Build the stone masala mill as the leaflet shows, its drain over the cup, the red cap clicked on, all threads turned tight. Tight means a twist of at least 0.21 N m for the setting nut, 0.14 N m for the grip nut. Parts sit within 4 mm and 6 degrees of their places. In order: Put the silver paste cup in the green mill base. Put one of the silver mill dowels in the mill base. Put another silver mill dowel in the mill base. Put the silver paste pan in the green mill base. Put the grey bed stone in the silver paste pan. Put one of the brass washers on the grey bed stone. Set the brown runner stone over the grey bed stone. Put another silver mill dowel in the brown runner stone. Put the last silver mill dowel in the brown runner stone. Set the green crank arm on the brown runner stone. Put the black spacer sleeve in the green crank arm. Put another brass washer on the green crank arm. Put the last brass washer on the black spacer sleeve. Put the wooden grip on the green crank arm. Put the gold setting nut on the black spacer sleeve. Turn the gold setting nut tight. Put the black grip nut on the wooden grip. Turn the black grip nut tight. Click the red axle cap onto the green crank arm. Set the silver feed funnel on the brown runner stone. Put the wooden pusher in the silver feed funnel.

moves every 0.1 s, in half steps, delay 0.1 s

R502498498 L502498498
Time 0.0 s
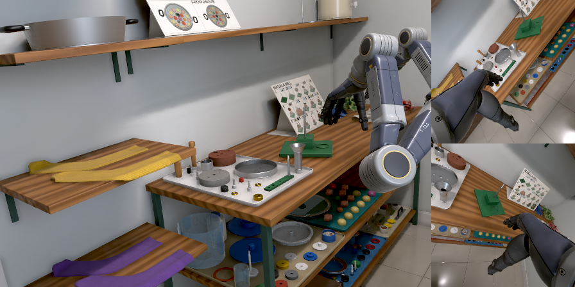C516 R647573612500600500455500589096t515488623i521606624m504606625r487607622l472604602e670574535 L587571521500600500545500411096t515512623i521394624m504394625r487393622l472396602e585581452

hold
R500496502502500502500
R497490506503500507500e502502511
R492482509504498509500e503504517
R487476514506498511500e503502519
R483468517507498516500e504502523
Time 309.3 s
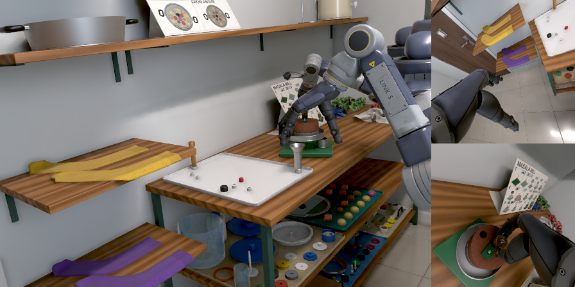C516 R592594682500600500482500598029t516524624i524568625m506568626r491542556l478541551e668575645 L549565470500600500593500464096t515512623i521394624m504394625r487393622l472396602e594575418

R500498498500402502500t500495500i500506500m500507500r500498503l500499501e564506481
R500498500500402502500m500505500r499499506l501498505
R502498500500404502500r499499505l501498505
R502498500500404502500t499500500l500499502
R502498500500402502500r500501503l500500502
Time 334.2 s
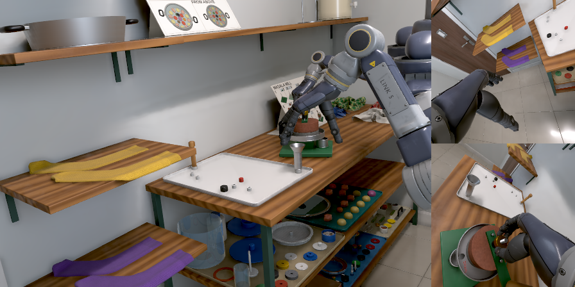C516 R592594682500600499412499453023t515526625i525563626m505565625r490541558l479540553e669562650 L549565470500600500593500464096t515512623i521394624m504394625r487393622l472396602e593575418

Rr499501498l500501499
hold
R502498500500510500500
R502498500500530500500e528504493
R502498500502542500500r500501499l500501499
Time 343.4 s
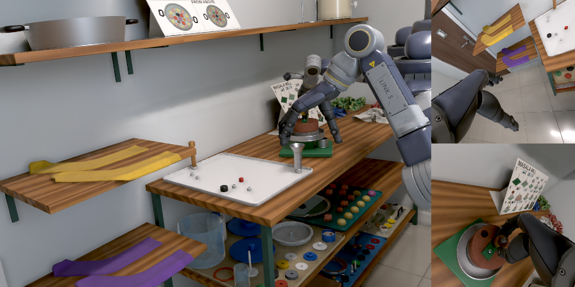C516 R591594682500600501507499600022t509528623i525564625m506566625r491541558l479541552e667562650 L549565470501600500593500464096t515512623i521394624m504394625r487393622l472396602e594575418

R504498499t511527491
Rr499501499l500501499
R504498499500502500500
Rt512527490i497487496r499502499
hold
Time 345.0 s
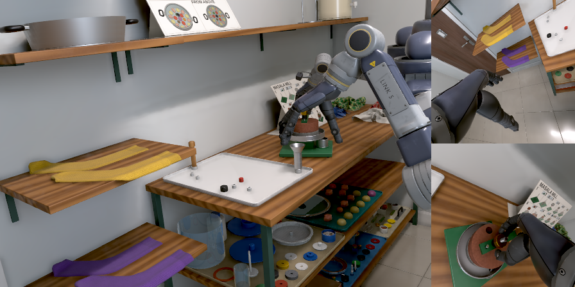C516 R592595682501600499435501576038t514521624i524573625m506573625r490540562l478539556e683563645 L549565470500600500593500464096t515512623i521394624m504394625r487393622l472396602e594575418

R500498498502410502500i499495500
R500496500499418504500i500495500m500495500
R500496500499450504500t500503500i500495500m500495500l500500501
Rt500500501i500495500m500499500
Rt500499500i500495500
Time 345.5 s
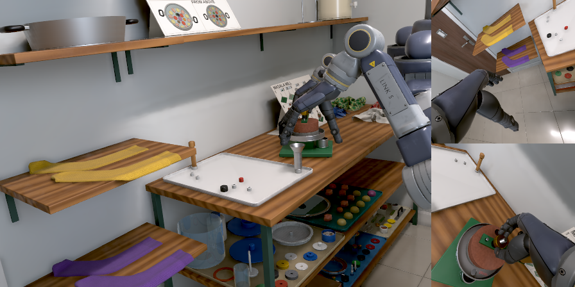C516 R591594682500600500405500530027t515525624i524567625m507567626r490540566l479539559e684565644 L549565470500600500593500464096t515512623i521394624m504394625r487393622l472396602e594575418

Rt500505499i500498499m500497499
R502500498500502500500t501517496i499493498m499491497r500500498l501500498
R502500498500504500500t502522494i498491497m499489496r500500497
R502498500500516500500r500500497l501500497e506492501
R502498500500530500500t502521494i499489497m500488496r500500497
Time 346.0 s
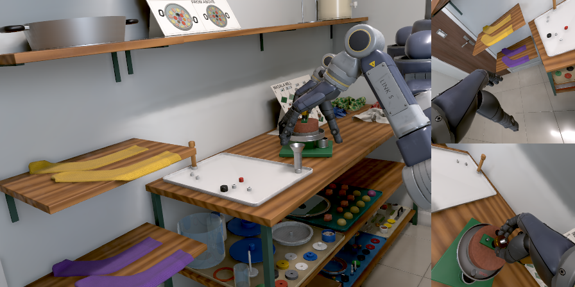C516 R591594682500600500406500535024t514526624i523565625m506566625r490540564l479539557e685564644 L549565470500600500593500464096t515512623i521394624m504394625r487393622l472396602e593575418

R502498500500538500500t503523493r500500497l501500497
R502498500500540500500t505526491i498488496m499486494r500500497
R502498500500540500500t507529490i497488496m499485494r500500497l500500498
R502498500500536500500i497487496m499484494r500501497l500500498
R504498501502522500500t510529490l500501498
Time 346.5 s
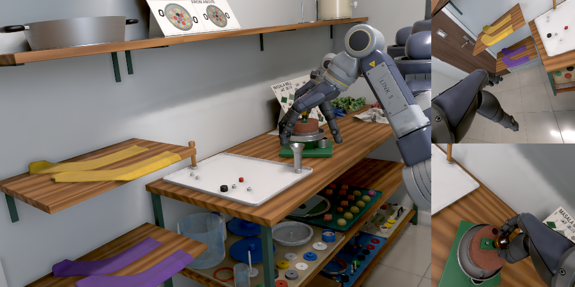C516 R591594682499600500424500566022t509527624i524563625m506566625r490540559l479539554e685564644 L549565470500600500593500464096t515512623i521394624m504394625r487393622l472396602e593575418

Rt512529490r500501498
hold
Rt513529489m499484493r500501498l500501499
hold
Rt510522493i498490497m499488495r500501499
Rt503508499i499497499m500496499r500500501
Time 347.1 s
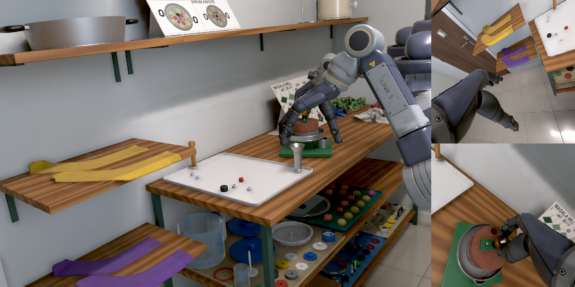C516 R591594682499600501426499568023t510527624i525563625m506567626r490542557l478541551e685564644 L549565470500600500593500464096t515512623i521394624m504394625r487393622l472396602e593575418

Rt499499500i500501500m500501500r500499501l500499501
Rt500498500i500502500m500502500
Rt500497500i500503500m500503500
R502500500500502500500t500496500i499503500m500504500
Rt502494500i499508500m500505500r500500502l501499503
Rt504496500r500499506
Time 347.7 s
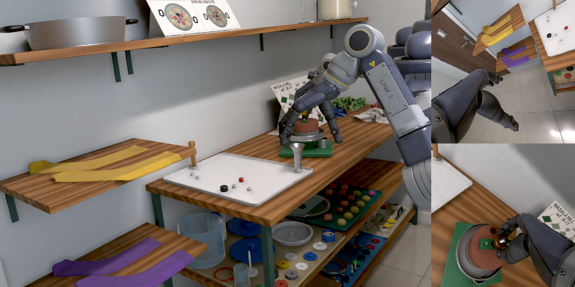C516 R592594683499600501427499569037t511520624i524572626m506573626r490541559l479539554e685564644 L549565470500600500593500464096t515512623i521394624m504394625r487393622l472396602e593575418

Ri499504499
Rt503500500r500500504l500500502
Rr500500503
Rl500500502
hold
Rl500500502
Rr500500501
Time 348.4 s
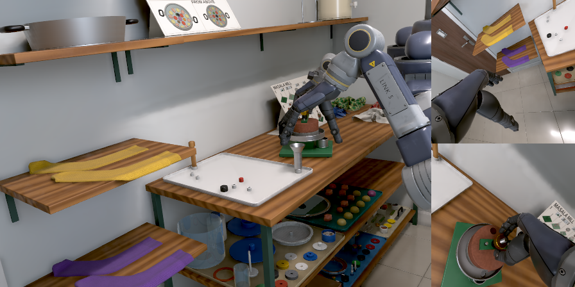C516 R591594682499600500427499569039t515520624i523574625m506574626r491540566l478539559e685564645 L549565470500600500593500464096t515512623i521394624m504394625r487393622l472396602e593575418

Rl500500502
hold
R502498498500498500500
hold
Rt500504500i500498500m500495499
Ri500497500m500494499
Rt500504501i500497501m500494500
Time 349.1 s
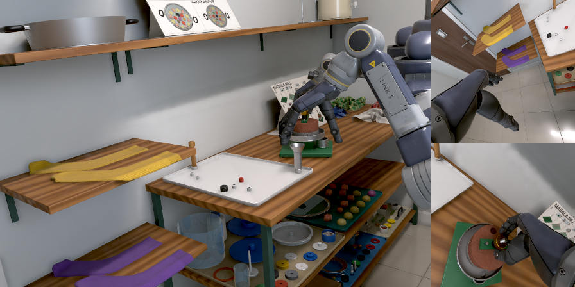C516 R591594682499600500427499568032t515523624i523571625m506569625r491540566l478539560e685564644 L549565470500600500593500464096t515512623i521394624m504394625r487393622l472396602e593575418

Rt500504500i500497500m500495500
R502498498500502500500t500504500i500496500m500495500
Rt500501500i500495500m500500499
hold
R500500498500502500500t500502499i500501500m500498499e500494502
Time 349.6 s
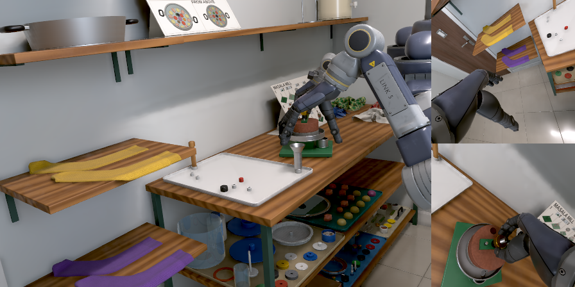C516 R591594682499600500427499569028t515524625i524567626m506568625r491540566l478539560e685564645 L549565470500600500593500464096t515512623i521394624m504394625r487393622l472396602e593575418

R500500498500506500500t501513497i499496499m500492498r499501499l501500499e497490504
R502498498500518500500t502524493i499491497m500488496r500500497l501500497
R502498498500530500500t503531489i499486495m499485494r500500497
R500498500500536500500i499487496r500500497l501500497
R502498500500538500500t505529490m499484494r500500497l501500497
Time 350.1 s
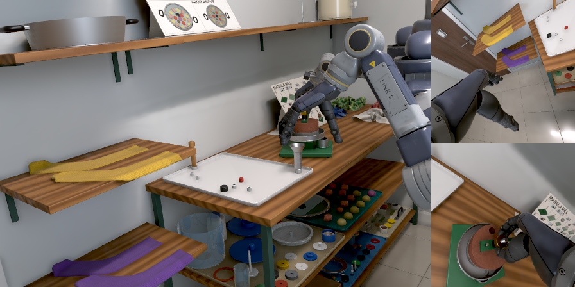C516 R591594682499600500442500582023t512527624i524565624m506567625r490540563l479539557e682562646 L549565470500600500593500464096t515512623i521394624m504394625r487393622l472396602e594575418

R504498501500540500500r500500497
R502498500500536500500t508529490i497489497r500500497l500500498e475490512
R502498500500522498500
Rt510528490r500501497l500501498
R504498501500502500500
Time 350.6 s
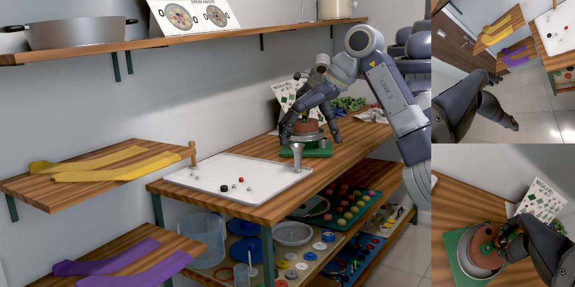C516 R591594682500600500464500593022t510528624i524564625m506566625r491540559l479539553e678561648 L549565470500600500593500464096t515512623i521394624m504394625r487393622l472396602e593575418

Rt511529489
Rt509522493i498492497m500488495
Rt503508498i499497499m500496498
Rt499499500i500501500m500501500r500500501
Rt500498500i500502500m500502500
Rt500497500i500503500m500503500
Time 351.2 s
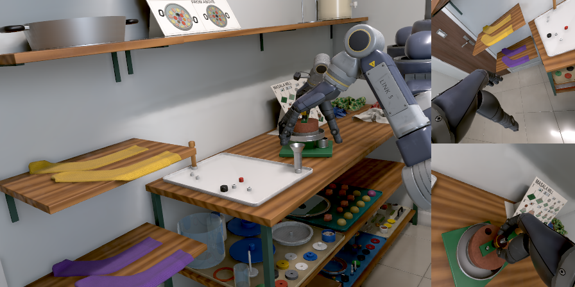C516 R591594682500600500464500593027t510525624i525567625m506568625r491540558l479540552e678561648 L549565470500600500593500464096t515512623i521394624m504394625r487393622l472396602e593575418

Rt500497500i500503500m500504500
Rt502494500i500506500m500505500r500500502l500500503
Rt503496500i499504500m500503500l500499503
Rt503498500r499501504
Rt503500500r499500504l500500502
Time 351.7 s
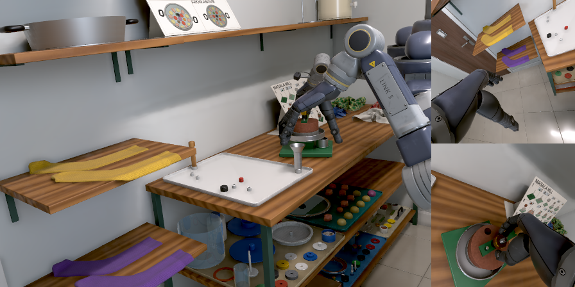C516 R592594683500600500464500593038t513520624i524573625m506573625r490541562l479539555e678561648 L549565470500600500593500464096t515512623i521394624m504394625r487393622l472396602e593575418

Rl500500502
Rr500500502
Rr500500502l500500502
Rr500500502
Rl500500502
Rt500504500i500498500m500496500
Ri500497500m500495500
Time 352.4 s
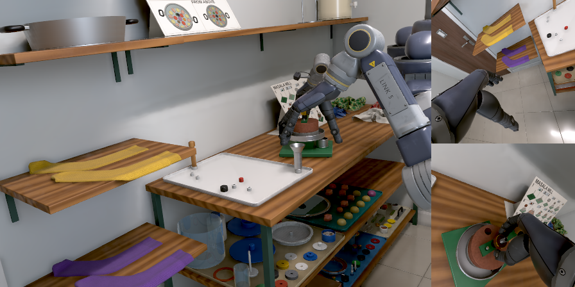C516 R591594682500600500464500593036t515521624i524572625m506572625r490541566l478539559e678561648 L549565470500600500593500464096t515512623i521394624m504394625r487393622l472396602e593575418

Rt500504500i500497500m500495500
Rt500503500i500497500m500495500
R500498498500502500500t500503500i500497500m500495500
Rt500500501i500497501m500499500
R502500498500502500500t500499500i500497500m500500499
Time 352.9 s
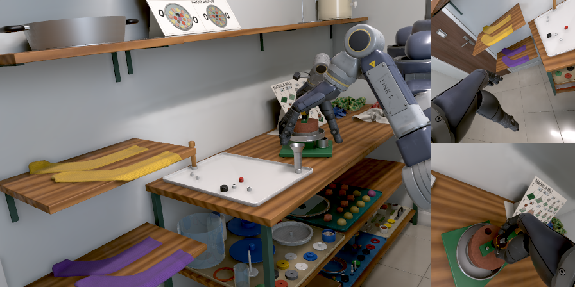C516 R591594682500600500465500594028t515524625i524568625m506567626r490541566l478539559e678561648 L549565470500600500593500464096t515512623i521394624m504394625r487393622l472396602e593575418

Rt500499500i500495500
R502500498500504500500t501508498i500497499m500495498
R502498498500514500500t502519495i499492498m499490497r500500498l501500498
R503498496500524500500t503529491i498487496m499485495r500500497
R502498498500530500500t503522494i498489497m499488496r500500497l501501497
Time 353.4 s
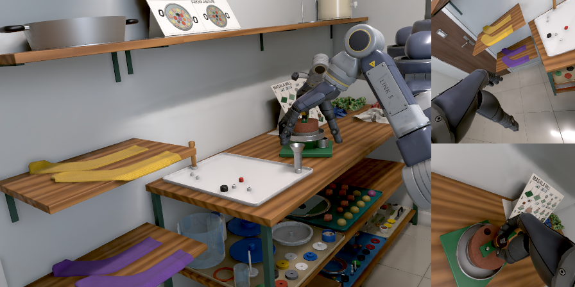C516 R591594682500600500478500597024t513527624i524566625m506566625r490541564l479539557e675561649 L549565470500600500593500464096t515512623i521394624m504394625r487393622l472396602e593575418

R502498498500532500500t504523493i498489496m500487495r500500497
R502498498500532500500t507525492i498488496m500485494r500500497l501500498
R502498498500532500500t508528490i498487495m499484493r500500497l500500498e470492509
R504498499500532498500t509529490m498483493r500500497l500500498
R504498499500530498500i497488496l500500498
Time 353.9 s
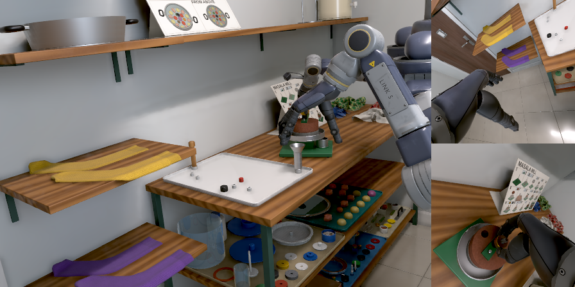C516 R591594682500600500504500600023t512528624i525564624m506566625r490540560l479540554e667560651 L549565470500600500593500464096t515512623i521394624m504394625r487393622l472396602e593575418

R504498499500518500500t509528490r500501497l500501498
hold
R504498499500502500500
Rt510528490r500501499l500501499
hold
hold
Rt510528490i497487496r499501499
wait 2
Rt505515496i499493498m500492497
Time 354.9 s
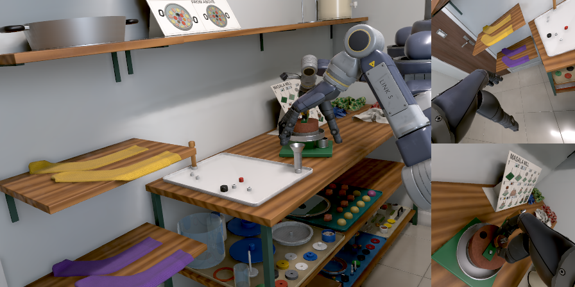C516 R591594682500600500512500599024t512527624i525565625m505567625r489543556l478542551e665560651 L549565470500600500593500464096t515512623i521394624m504394625r487393622l472396602e593575418

Rt499500500i500499500m500499500
Rt500499500i500501500m500501500r501500500
Rt500498500i500503500m500503500
Rt500497500i500503500m500504500
Rt501492500i499507500m500507500r500499502l500499501
Rt502494500i499507500m501505500r500497503l501498505
Ri499504500r500498506l500499503
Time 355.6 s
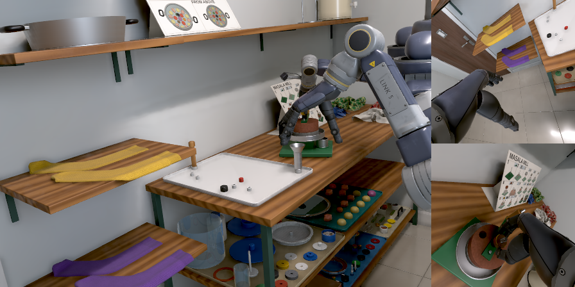C516 R592594682500600500513500599037t512521624i524572625m505573626r491542557l478541552e665560651 L549565470500600500593500464096t515512623i521394624m504394625r487393622l472396602e593575418

Rt502500500l501498503
Rl501498503
Rr500500502
Rr500500502l500500502
Rr500500502
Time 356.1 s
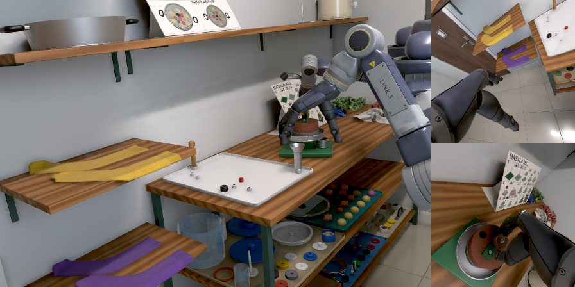C516 R591594682500600500513500599040t515519624i524574625m506574626r490540565l479539558e665560651 L549565470500600500593500464096t515512623i521394624m504394625r487393622l472396602e593575418

Rr499500502l500500501
Rl500500501
hold
Rl500501501
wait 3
R502496498
R502478498
R498456498
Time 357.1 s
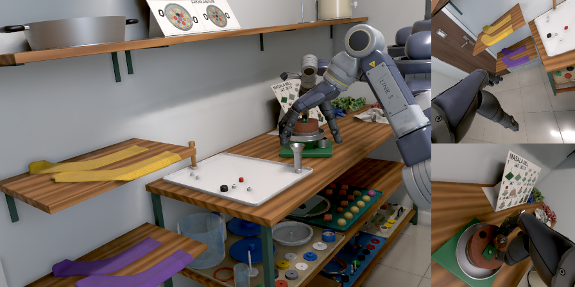C516 R592592682500600500513500599040t515519624i524574625m506574626r490540566l478539560e665560651 L549565470500600500593500464096t515512623i521394624m504394625r487393622l472396602e593575418

R488442486500494500500e484466509
R475440471500488500500
R451458446500478500500
R427480424500470500500e444488504
R416502414500468500500e437494501
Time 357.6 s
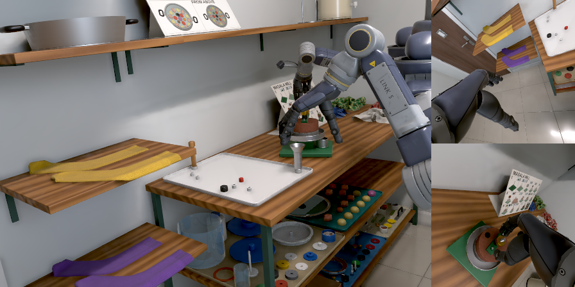C516 R580581671500600501497499600040t515519624i524574625m506574626r490540566l478539560e656553653 L549565470500600500593500464096t515512623i521394624m504394625r487393622l472396602e593575418

R415516411500468500500e432504496
R417526412498470500500e428512491
R418530414500470500500e427512487
R418534414500472502500e428512483
R418538414500472502500e425512476
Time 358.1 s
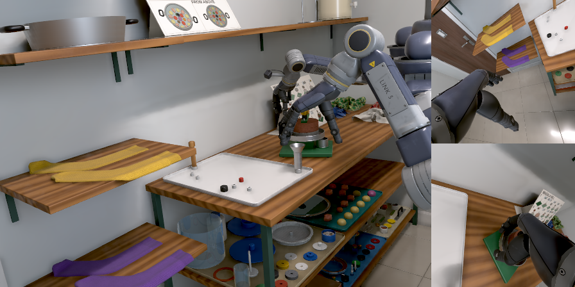C516 R557588647500600500468500595040t515519624i524574625m506574626r490540566l478539560e636555650 L549565470500600500593500464096t515512623i521394624m504394625r487393622l472396602e593575418

R420540414500472500500e428514473
R420540416500474500500e430514469
R420542416500474502500e430514463
R420544416500474502500e434514460
R421546419500474502500e433514453
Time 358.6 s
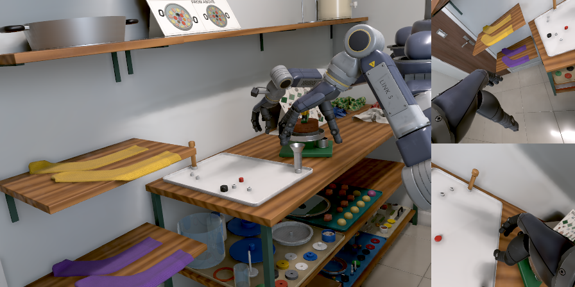C516 R531601621500600500443500582040t515519624i524574625m506574626r490540566l478539560e616558641 L549565470500600500593500464096t515512623i521394624m504394625r487393622l472396602e594575418

R421548419500474502500e434514447
R421548419500474502500e439512444
R423548421500472502500
R423550421500472502500
R425552421500474502500
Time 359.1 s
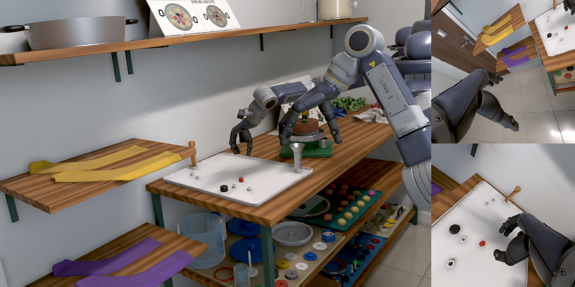C516 R511614601501600500426500567040t515519624i524574625m506574626r490540566l478539560e599562624 L549565469500600500593500464096t515512623i521394624m504394625r487393622l472396602e594575418

R430550428500476502500e451510424
R438548438500478502500e460506428
R455538455500486502500e472506440
R472528473500492502500
R488512490
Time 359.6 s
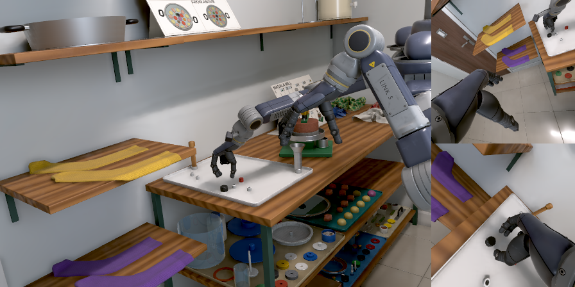C516 R496626585501600500415500553040t515519624i524574625m506574626r490540566l478539560e589564606 L549565469500600500593500464096t515512623i521394624m504394625r487393622l472396602e594575418

R498502500
hold
hold
hold
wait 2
R504498503
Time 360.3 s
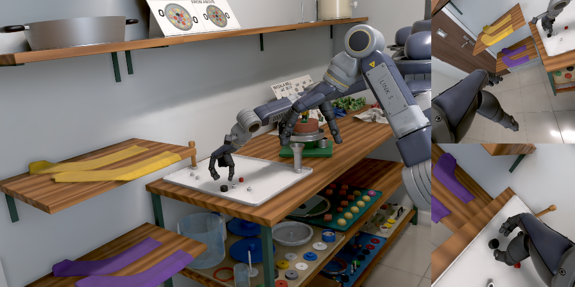C516 R495626585500600500415500553040t515519624i524574625m506574626r490540566l478539560e589565606 L549565469501600500593500464096t515512623i521394624m504394625r487393622l472396602e594575418

hold
hold
hold
R502512502
R503526505
R504532503
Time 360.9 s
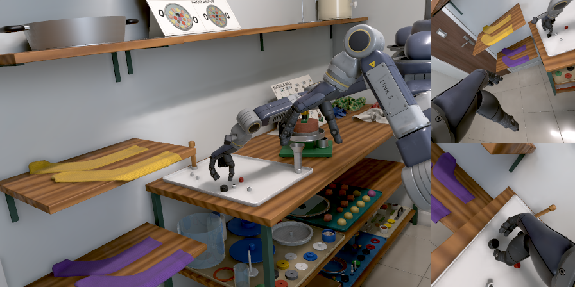C516 R495629586500600500415500553040t515519624i524574625m506574626r490540566l478539560e589566605 L549565469500600500593500464096t515512623i521394624m504394625r487393622l472396602e594575418

R504530503
R502526502
R502522502
R504512501
R504502501
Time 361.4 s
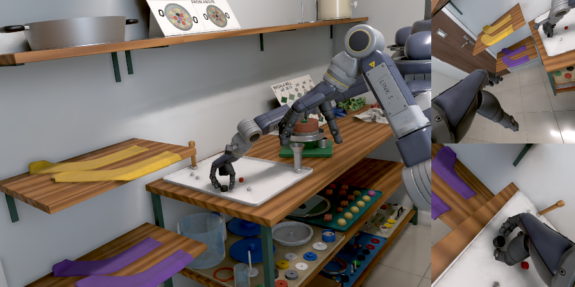C516 R495636586500600500415500553040t515519624i524574625m506574626r490540566l478539560e590569603 L549565469500600500593500464096t515512623i521394624m504394625r487393622l472396602e594575418

hold
Rt500504500i500497500m500495500
Rt500505500i500496500
Ri500496500m500494500
Rt500504500i500496500m500494500
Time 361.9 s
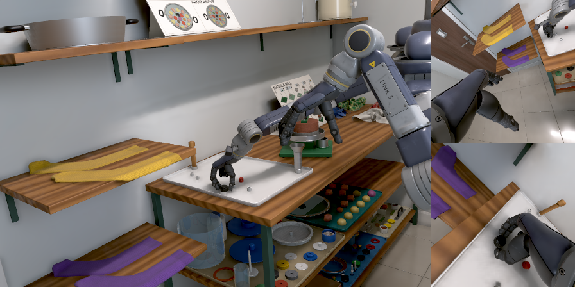C516 R495636586500600500415500553030t515524624i524570625m506568626r490540566l478539560e590569603 L549565469500600500593500464096t515512623i521394624m504394625r487393622l472396602e594575418

Rt500503500i500496500m500494500
Rt500504500i500496500m500494499
Rt500504500i500496500m500494499
Rt500499500i500496500m500499500
Ri500496500
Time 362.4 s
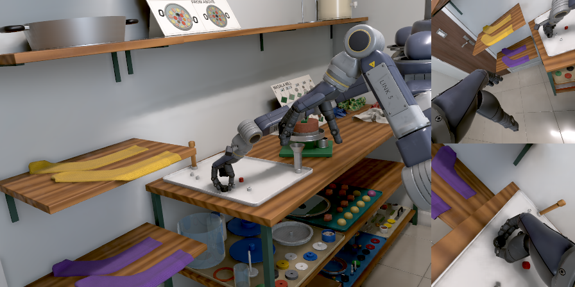C516 R495636586500600500415500553023t515525625i524564625m506563626r490540566l478539560e590569603 L549565469500600500593500464096t515512623i521394624m504394625r487393622l472396602e594575418

Ri500495500
Rt501506499i500500499m500497499
Rt501511498i500499499m500495498r500501498l501500498
Rt501509498m500497498r500500497
Rt501508498i499497499m500496498l501500497
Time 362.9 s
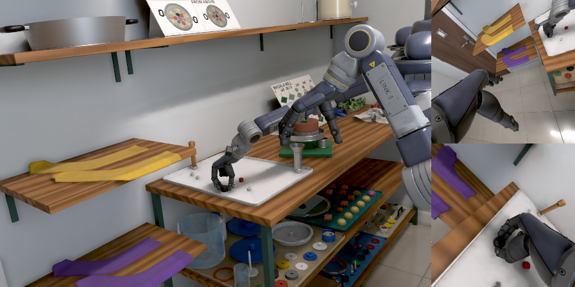C516 R495636586500600500415500553021t515527624i524564625m506563625r490540564l479539558e590569603 L549565469500600500593500464096t515512623i521394624m504394625r487393622l472396602e594575418

Ri499496499r500500497
Rr500500497l500500498
Rt500508499r500500497l500500498
R502496500
R506482503r500501497l501501498
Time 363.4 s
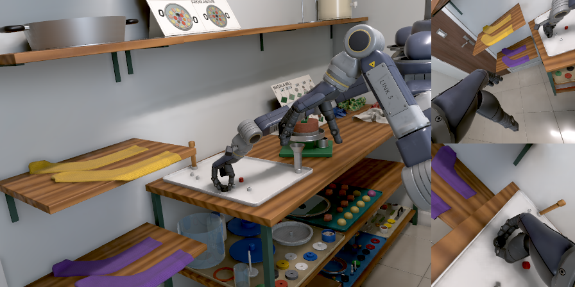C516 R495636586500600500415500553021t515527625i524564625m506563625r490540560l479540555e590569603 L549565469500600500593500464096t515512623i521394624m504394625r487393622l472396602e594575418

R510464510
R524452527500496502500l500501498e515484552
R539446544498492500500e531484575
R555444565498490500500m500495499r500501499l500501498e549488590
R565444577500488500500t501510497i499496499r500501499e564490595
